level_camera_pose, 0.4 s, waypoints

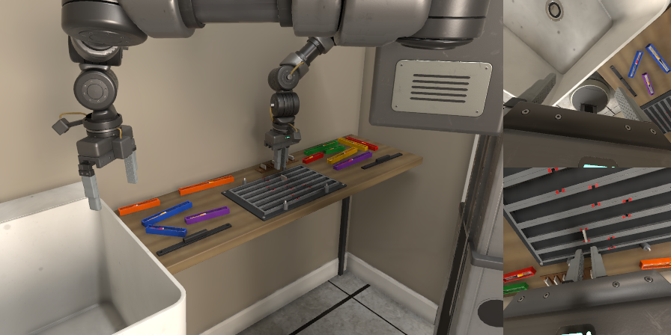R 84 546 1250, -5 100 7, -79 0 -61, 15. L -281 372 739, 0 100 0, 33 0 94, 110. Base. Camera 597, -1 41 91, 100 2 0
R521636563495600507421500439015 L430593435500600500533500594110 B500500500

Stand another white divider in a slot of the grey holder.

R509637582495600507421500439015
